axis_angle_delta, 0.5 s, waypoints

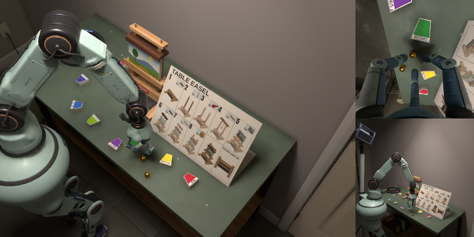R 271 -304 76, -7 -4 -100, 88 -48 -4, 36, tips 0 -26 147, 23 13 147, -23 13 147. Base. Camera -181 -908 1304, 43 39 -81, 67 -74 0

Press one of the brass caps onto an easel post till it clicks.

position: -1.2 -0.6 -2.5; rotation: 0.47 0.83 -0.30 3.3; gripper: 3.6; thumb: 0.0 0.0 0.0; index: 0.0 0.0 0.0; middle: 0.0 0.0 0.0
base: 0.0 0.0 0.0
